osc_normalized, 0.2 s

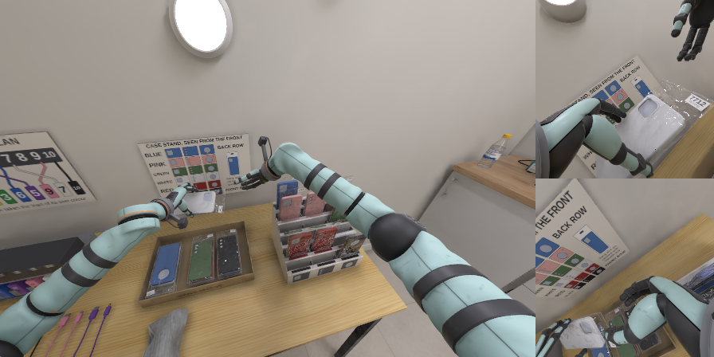R 574 151 320, -17 91 -37, 65 -17 -74, 47, tips 13 10 105, 20 69 106, 6 68 106. L 531 314 263, 53 -12 -84, -85 -12 -52, 76, tips 13 5 105, 17 -83 106, 3 -83 105. Base. Head 6 32. Camera 109 12 675, 82 9 -57, 11 -99 0

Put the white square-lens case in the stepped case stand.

[-0.008, 0.089, -0.065, 0.087, 0.089, -0.083, -0.16, 0.000, 0.000, 0.000, 0.000, 0.000, 0.000, 0.000, 0.000, 0.000, 0.040, -0.044, 0.085, -0.051, -0.036, 0.140, -0.52, 0.000, 0.000, 0.000, 0.000, 0.000, 0.000, 0.000, 0.000, 0.000, 0.000, 0.000, 0.000, 0.000, 0.000]
